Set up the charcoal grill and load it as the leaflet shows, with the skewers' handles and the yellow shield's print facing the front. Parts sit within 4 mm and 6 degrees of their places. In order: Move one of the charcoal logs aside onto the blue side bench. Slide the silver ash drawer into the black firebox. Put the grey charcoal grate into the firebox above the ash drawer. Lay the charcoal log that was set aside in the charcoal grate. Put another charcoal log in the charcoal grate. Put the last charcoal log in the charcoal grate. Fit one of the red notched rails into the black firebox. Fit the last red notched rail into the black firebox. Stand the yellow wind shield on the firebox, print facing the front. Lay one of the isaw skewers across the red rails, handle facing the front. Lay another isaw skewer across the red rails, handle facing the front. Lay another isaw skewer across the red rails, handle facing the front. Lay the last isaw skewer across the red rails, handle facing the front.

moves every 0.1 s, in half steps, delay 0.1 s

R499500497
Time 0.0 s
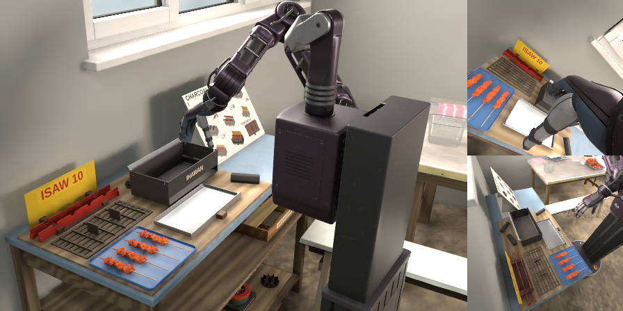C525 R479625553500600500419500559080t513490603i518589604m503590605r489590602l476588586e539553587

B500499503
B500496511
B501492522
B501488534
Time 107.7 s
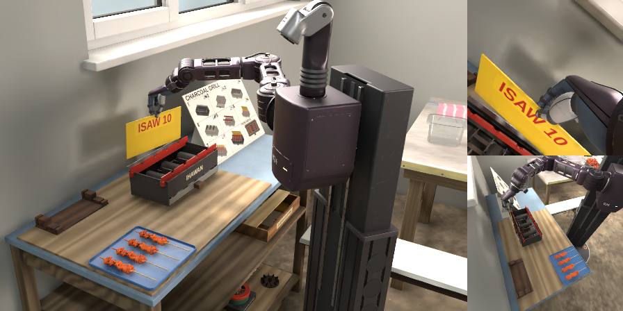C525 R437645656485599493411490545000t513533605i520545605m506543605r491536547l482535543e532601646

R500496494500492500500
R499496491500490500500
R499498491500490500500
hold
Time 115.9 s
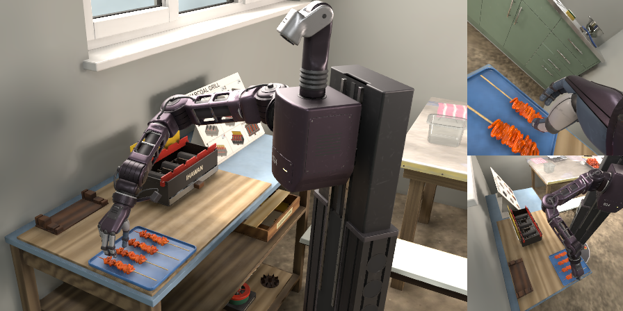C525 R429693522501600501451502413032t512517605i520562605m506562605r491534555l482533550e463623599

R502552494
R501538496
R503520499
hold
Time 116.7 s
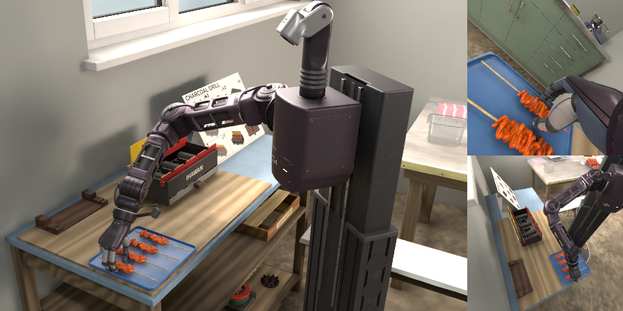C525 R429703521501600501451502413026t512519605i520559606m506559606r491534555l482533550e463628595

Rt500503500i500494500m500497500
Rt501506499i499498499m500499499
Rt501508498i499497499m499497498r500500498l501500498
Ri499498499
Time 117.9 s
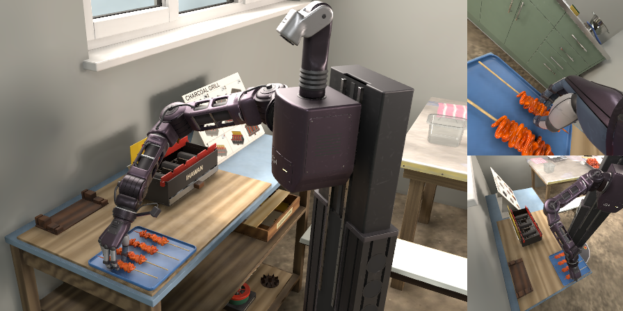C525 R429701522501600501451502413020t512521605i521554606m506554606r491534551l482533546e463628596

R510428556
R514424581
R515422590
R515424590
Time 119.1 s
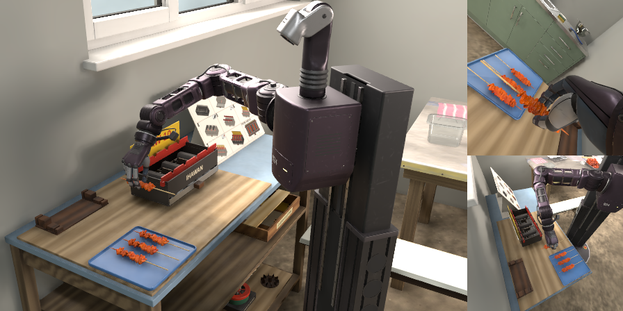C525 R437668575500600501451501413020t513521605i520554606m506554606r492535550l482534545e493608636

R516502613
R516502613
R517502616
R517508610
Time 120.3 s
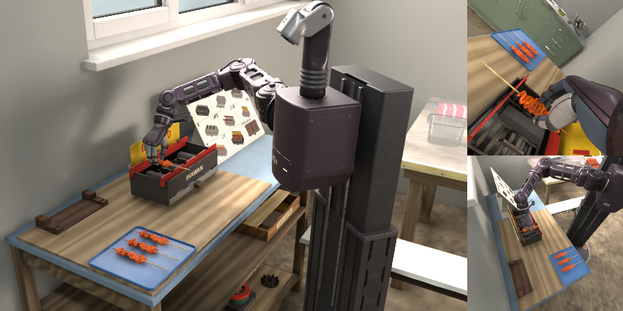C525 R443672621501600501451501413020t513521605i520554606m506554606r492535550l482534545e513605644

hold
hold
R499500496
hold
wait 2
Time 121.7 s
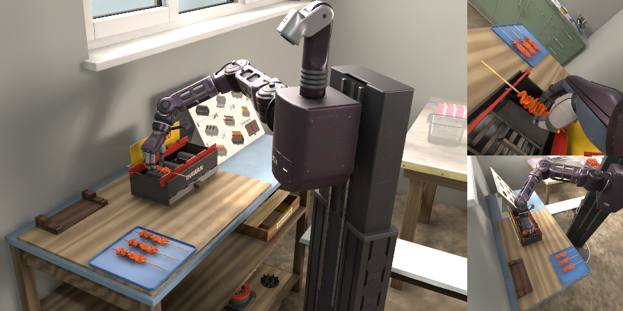C525 R442679621500600502452502412023t513520605i520555606m506555606r492535550l482534545e510606643

R501500498t500495500i500507500m500507500r500499502l500500501
Rt500499500i500504500r500498503l500500502
Rm500502499l500500503
Rr500499503
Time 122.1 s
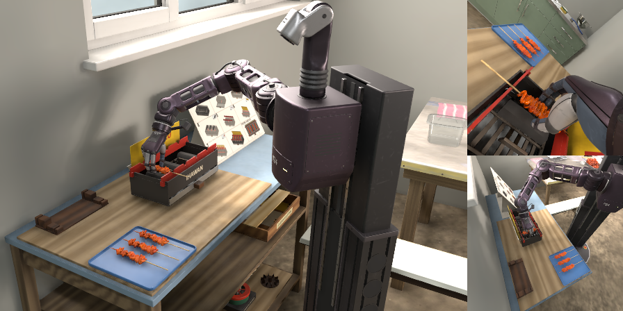C525 R442679621500600502452502412033t513516605i520561606m506562606r492534552l482534546e510606643

hold
Rl500500501
Rr500500501
hold
Rr500501501l501499502
hold
Rl501500501
R501486496
R501462496
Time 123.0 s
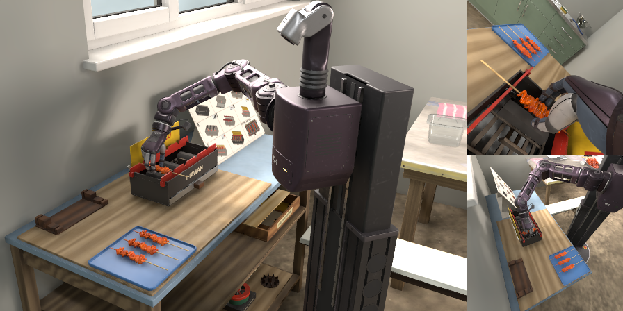C525 R442679621500600502452502412032t513517605i520561606m506561605r492534555l482533550e510606643

R499448478
R496452444
R495468411
R495484392
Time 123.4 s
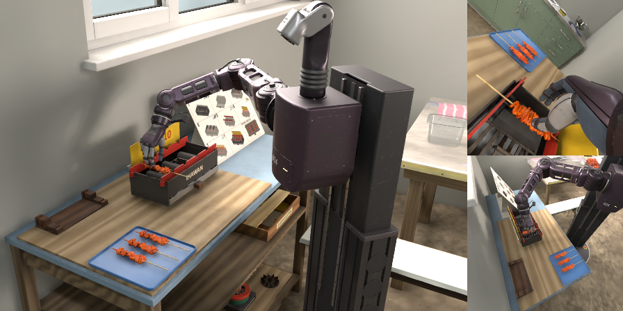C525 R441671616500600502452502412032t513517605i520561606m506561605r492534555l482533550e512605643

R495496388
R493500385
R493502385
R493506385
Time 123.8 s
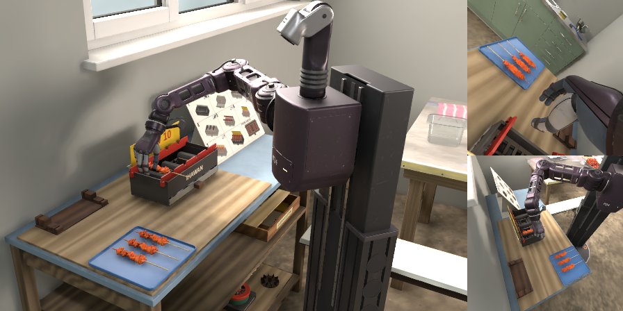C525 R440669595500600502452502412032t513517605i520561606m506561605r492534555l482533550e506605642

R493512387
R495520388498502499500
R496526391
R496532391e430520452
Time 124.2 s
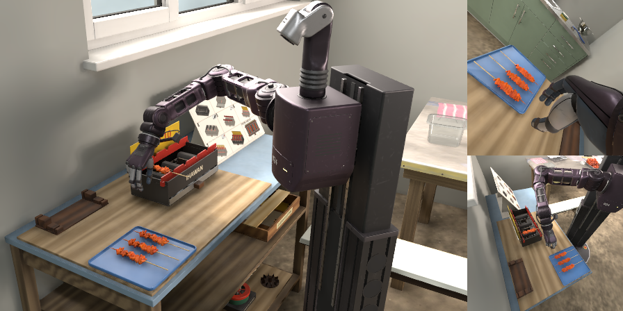C525 R438672573501600502452502412032t513517605i520561606m506561605r492534555l482533550e494609636

R495536392
R494540394
R494544401
R496542408
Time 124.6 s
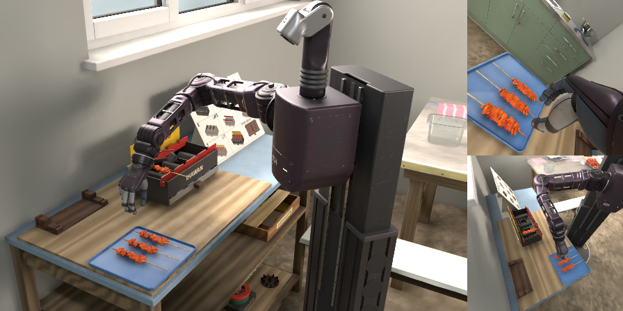C525 R437679552501600502452502413032t513517605i520561606m506561605r492534555l482533550e480614625

R498536421
R498528438
R499518460
hold
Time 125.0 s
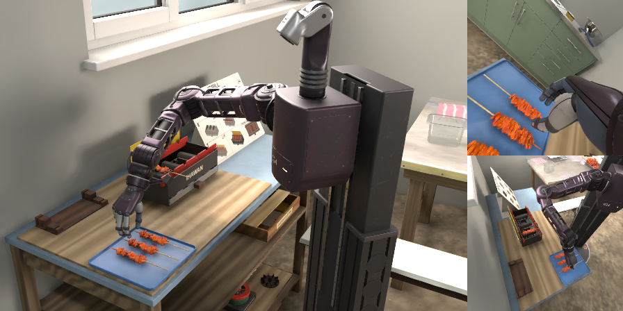C525 R436686536501600502452502413032t513517605i520561606m506561605r492534555l482533550e471621613

hold
hold
hold
hold
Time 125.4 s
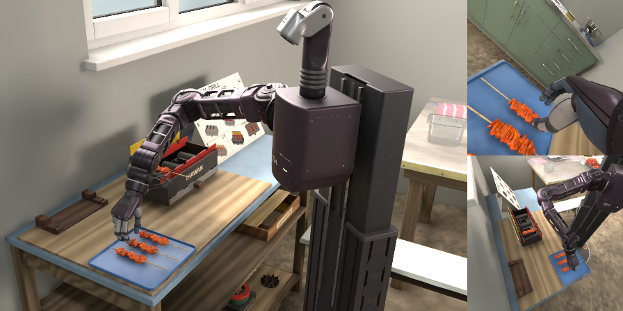C525 R436688534501600502451502413032t513517605i520561606m506561605r492534555l482533550e470622612

hold
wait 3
R499520496
R498542493
R497558490
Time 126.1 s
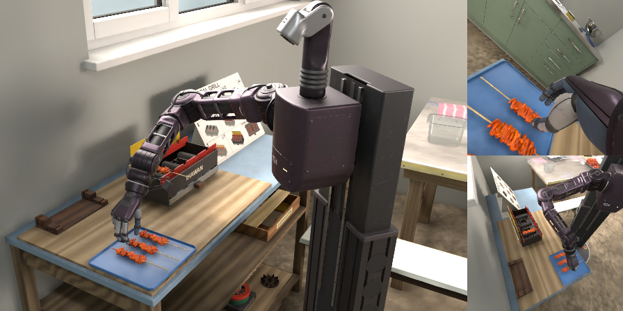C525 R435690533501600502451502413032t513517605i520561606m506561605r492534555l482533550e470622611

R497558490
R500550494
R501538498
R503520499
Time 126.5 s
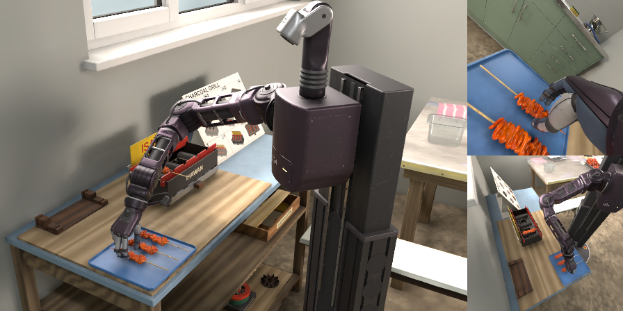C525 R435701532501600502452502413032t513517605i520561606m506561605r492534555l482533550e469628607

hold
hold
Rt500507499i500493499m500494500
Rm500490500
Rt500506500i500494500m500495500
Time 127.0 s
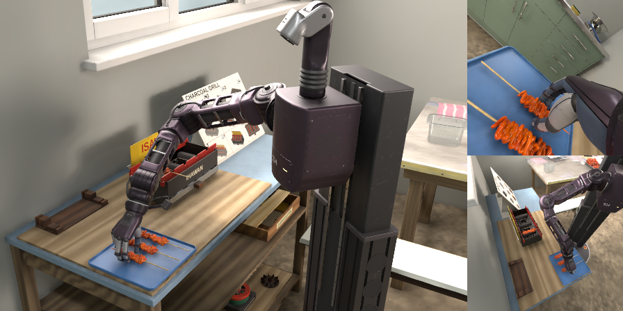C525 R435703532501600502451502413029t513518605i520560606m506560605r492534555l482533550e469630607

Rt500500499i500499500m499500500
Rt500505499i499499500m500499499r500500499l500500499
Rt501507498i499498499m500498499r500500497l500500498
Rm500497499
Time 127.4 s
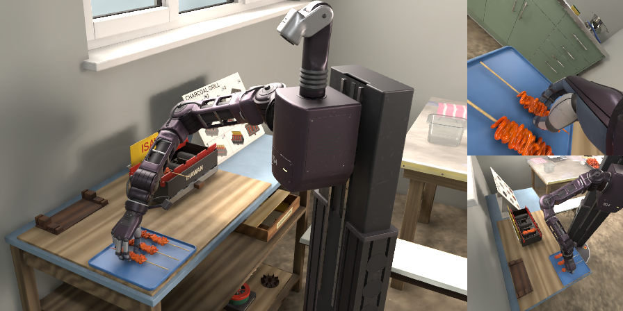C525 R435703532501600502451502413022t513521604i520556606m505556605r492534555l482533550e469630607

Ri500497499l500500498
Rt500505499r500500498l500500498
Rm500497499r500500498
Rr500500498l500500498
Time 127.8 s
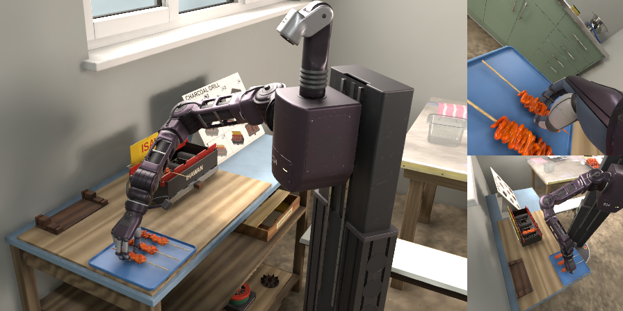C525 R435703532501600502451502413021t513522604i520556605m505556605r492534552l482533547e469630607

hold
R501486503e498486506
R503462510e500472517
R506440532r500501499l500501499
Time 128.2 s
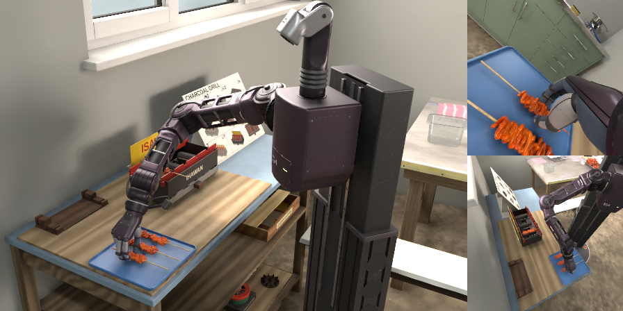C525 R435702532501600502451502413021t513522604i520556605m505556605r492534550l482533545e469629607

R512428562
R517422586
R518422593
R517424593
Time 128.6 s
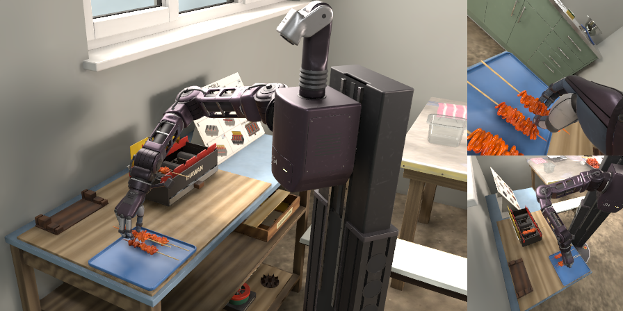C525 R437689543501600502451502413021t513522604i520556605m506556605r492535550l482534545e474620618

R517426593
R518434600
R520444607
R519460610
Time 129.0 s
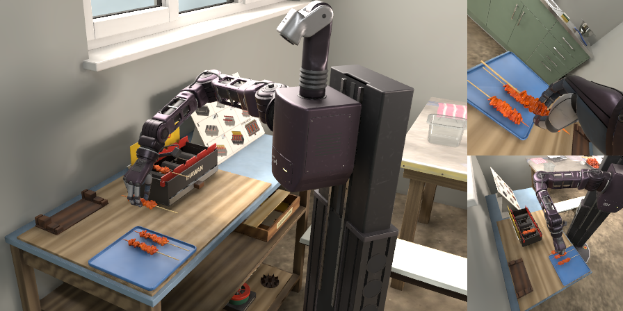C525 R440674562500600501451501413021t513522604i520556605m506556605r492535550l482534545e489611633

R519474615
R519486617
R520494619
R519498617e565492520
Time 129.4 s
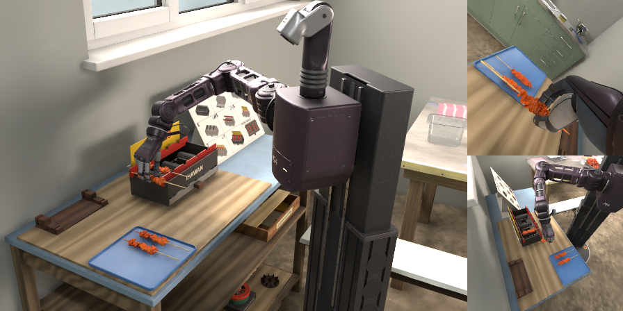C525 R444668585501600501451501413021t513522604i520556605m506556605r492535550l482534545e506605641

R519500617502498501500e556496515
R518502619e550500513
R518502619
R517508614
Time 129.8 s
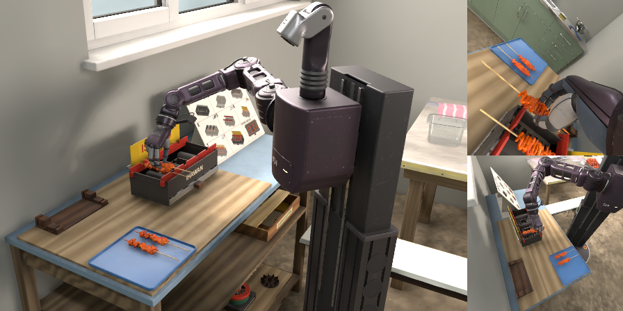C525 R448668609500600501452501412021t513522604i520556605m506556605r492535550l482534545e518604645

R517516603
R515522586
R510520563
R506512538
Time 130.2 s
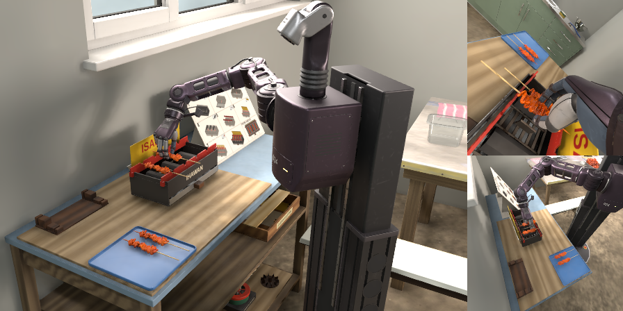C525 R451671631500600501452501412021t513522604i520556605m506556605r492535550l482534545e522604645

hold
R499500502
hold
hold
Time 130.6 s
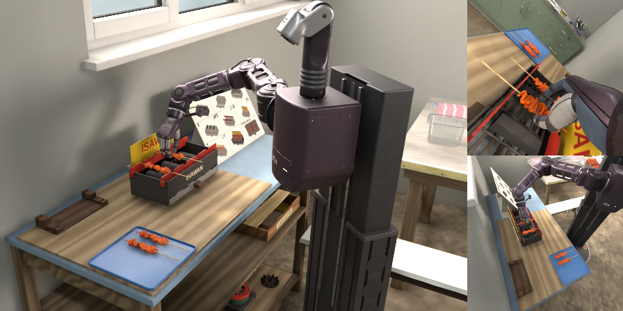C525 R452672636500600502452501412021t513522604i520556605m506556605r492535550l482534545e521605645

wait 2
R499500496
hold
R499500496
hold
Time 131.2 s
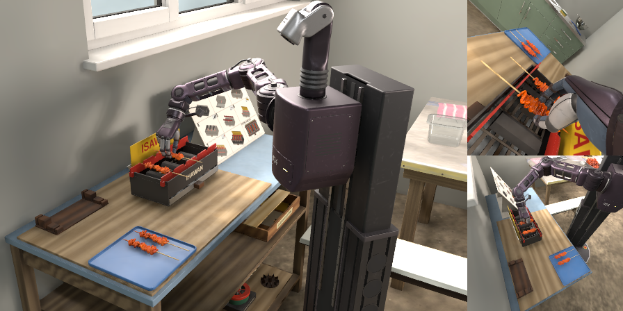C525 R452673636500600502452502412021t513522604i520556605m506556605r492535550l482534545e521605645

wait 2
R496512499499498497500
R494524500
R492530499499498497500
R496526501t500504499
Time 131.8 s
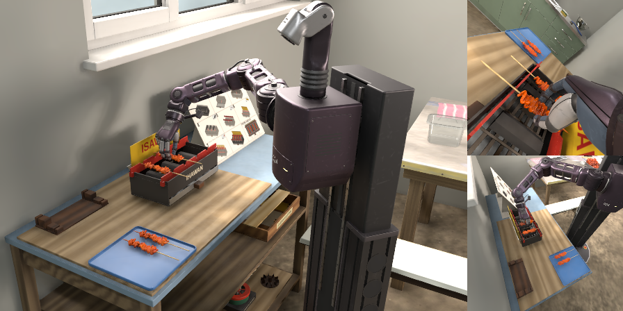C525 R451675636501600501453502412021t513522604i520556605m506556605r492535550l482534545e519606645

R498516499t500501500i500499500m500499500
Rt500499500i500501500m500501500
Rt500497500i500503500m500504500
Rt500497500i500504500m500504500
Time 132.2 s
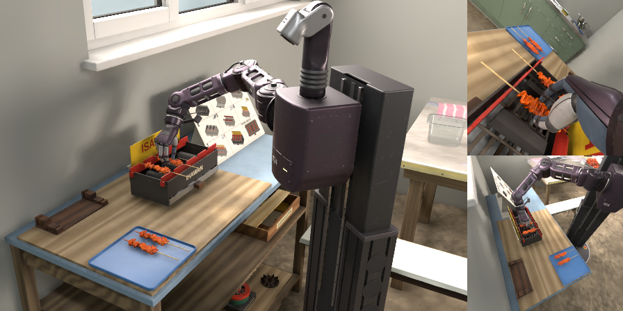C525 R451679636502600501453501412022t513521604i520556605m506556605r492535550l482534545e516606644

hold
Ri500502500m500502500r500500502l500499502
Rt500499500r500498503
Ri500501500r500498503
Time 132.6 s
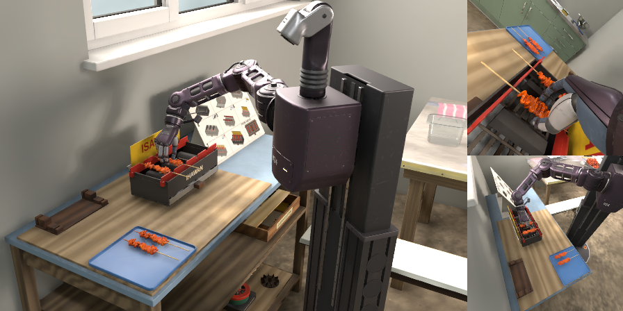C525 R451679636502600501453502412029t512519604i520560605m506560605r492535551l482534546e516606644

Rr500499503l500500501
Rl500500501
Rl500500501
Rr500501502l501499503
hold
R501484498l500500501
R499460496l500500501
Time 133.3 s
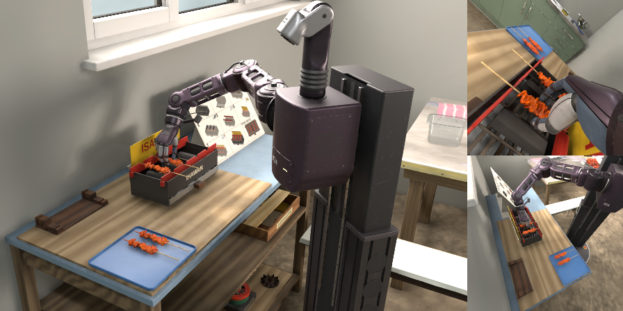C525 R451679636502600501453502412030t512518604i520561605m506561605r492534555l482533549e516606644

R498446474t500499500i500501500m500501500
R496452437
R492470406
R490486389
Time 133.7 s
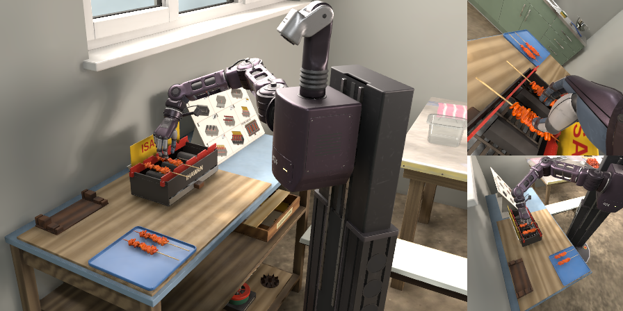C525 R450671631502600501453502412031t512518604i520562605m506561605r492534556l482533550e520605645

R488496382
R488500382
R491502380499502502500
R492506383
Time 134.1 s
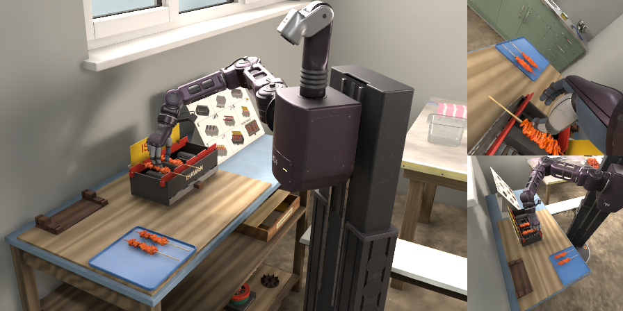C525 R448669609502600501453502412032t512517604i520562605m506562605r492534556l482533550e516604644

R492512383
R489520384
R489526386
R491532385
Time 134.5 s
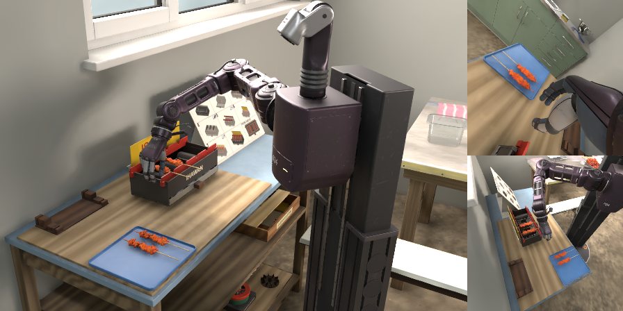C525 R446671586501600501452502412032t512517604i520562605m506562605r492534556l482533550e506606642

R493536387500502500500
R492542389e418528450
R492542396
R492542402
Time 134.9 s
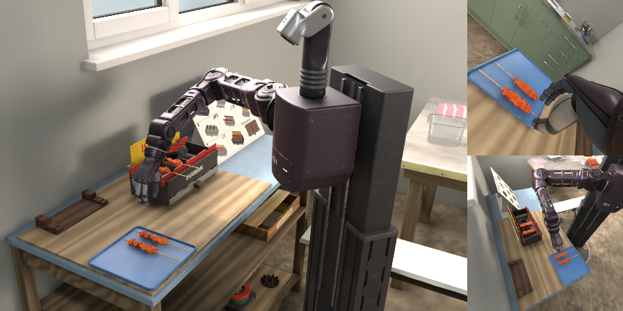C525 R444679564502600501452502412032t512517604i520562605m506562605r492534556l482533550e490611633

R495536418499502502500
R495528435
R498518457
R501508479
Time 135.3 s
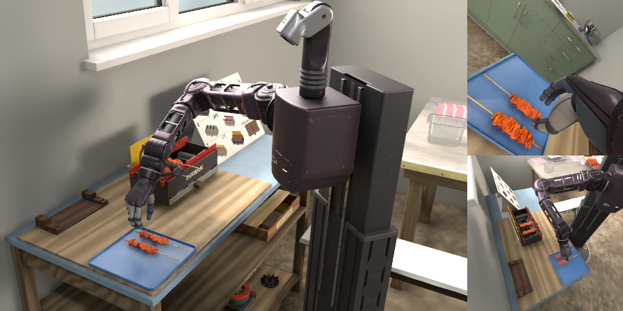C525 R442686547501600502451502413032t512517604i520562605m506562605r492534556l482533550e478617623

hold
hold
hold
hold
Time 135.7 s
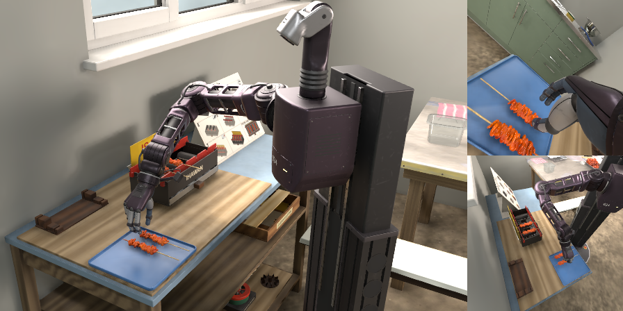C525 R442687544501600501451501413032t512517604i520562605m506562605r492534556l482533550e477619621

hold
R502500501
hold
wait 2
R499520496
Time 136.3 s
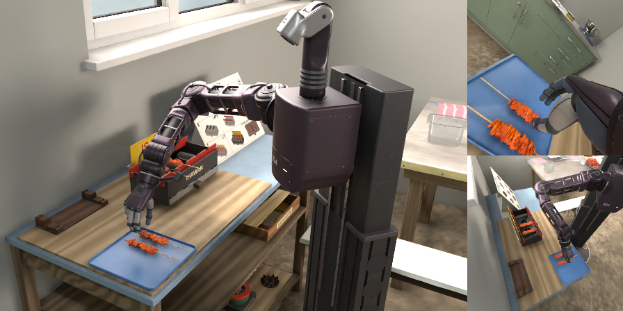C525 R442688545501600501451501413032t512517604i520562605m506562605r492534556l482533550e477619621

R499542491
R497558490
R496558492
R499552496
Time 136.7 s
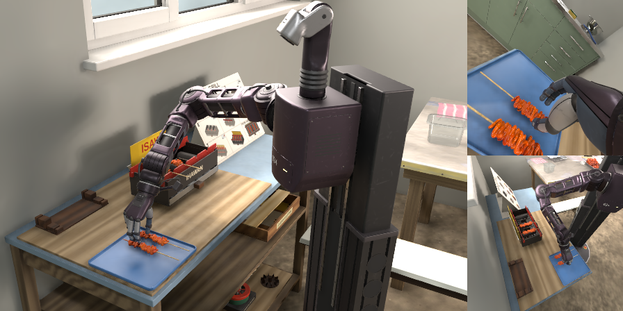C525 R441696543501600501451502413032t512517604i520562605m506562605r492534556l482533550e476622619

R501538496
R503520499
hold
hold
